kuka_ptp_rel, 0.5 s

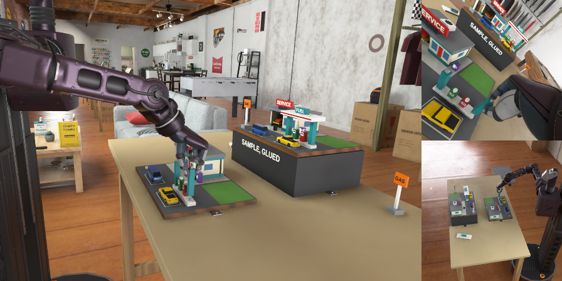R joints 109 86 -123 110 77 -40 15, 453 -355 946, 0 0 -100, 97 25 0, 1, tips 13 30 104, 13 51 105, 6 38 52, -9 35 47, -18 35 43. Torso joints 678. Base. Camera 384 -1007 1187, 16 96 -25, 99 -16 3

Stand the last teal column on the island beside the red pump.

PTP_REL {A1 -1.60, A2 1.02, A3 -0.75, A4 1.22, A5 -4.42, A6 3.52, A7 3.50}
GRIP(0.0)
